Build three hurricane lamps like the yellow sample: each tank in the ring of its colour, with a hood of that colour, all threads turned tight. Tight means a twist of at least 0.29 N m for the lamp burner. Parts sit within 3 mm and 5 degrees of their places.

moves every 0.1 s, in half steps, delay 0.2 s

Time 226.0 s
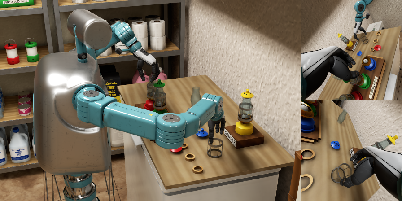C525 R561710608500600500547500588070t515504624i522589626m504588626e512656526 L492673660500600501405500532022t515472624i521435625m504435626e457641737

Re500492500 L539570419498526498500
L546570422500526498500
L552570424500526498500
L555570426500528498500
L557570427498526498500
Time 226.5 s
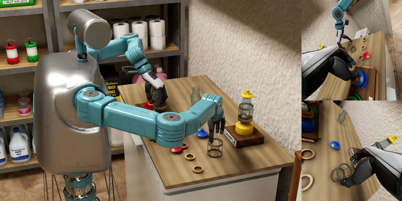C525 R561710608500600500547500588070t515504624i522589626m504588626e512655526 L500689640500600500415500552022t515472624i521435625m504435626e470649726

L557570427498526498500
L554568432500524498500
L549564441500522498500
L536552458500516498500
L524534477500508498500
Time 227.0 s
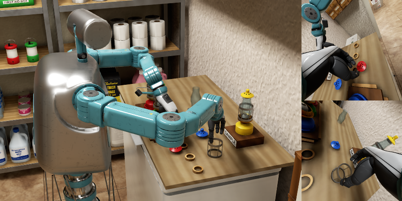C525 R561710608500600500547500588070t515504624i522589626m504588626e512655526 L515709619499600500431499572022t515472624i521435625m504435626e481663706

L513520491e504504489
L505512497
hold
L502502502500502500500
hold
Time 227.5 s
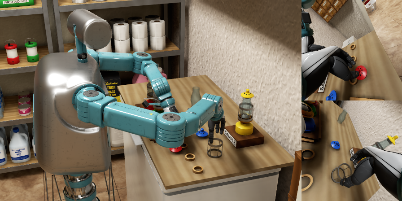C525 R561710608500600500547500588070t515504624i522589626m504588626e512655526 L519716614500600500435500576022t515472624i521435625m504435626e482665702

hold
hold
L502512500t500499500i500501500m500501500
L504524501t500495499i500504499m500503499
L502528502t500498500i500502500m500502500
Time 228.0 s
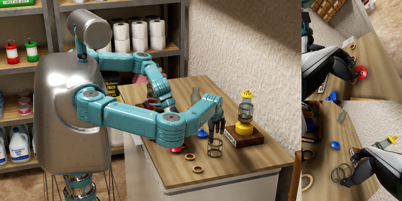C525 R561710608500600500547500588070t515504624i522589626m504588626e512655526 L520717614500600500436500577022t515472624i521435625m504435626e482665702

L500524500t500498500m500501500
L500516500t500495499i500503499m500502499
L500512500t500497500i500503500m500503500
L500508500t500497500i500504500m500505500
Lt500498501
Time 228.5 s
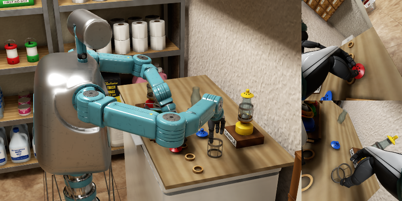C525 R561710608500600500547500588070t515504624i522589626m504588626e512655526 L520723614500600500436500577013t516467624i521439625m504438625e481669702

Lt500497500i500504500m500505500
Lt500502500i500499500m500505500
Li500499500m500505500
L500502500i500499500m500506500
Lt500496499i500502500m500501499
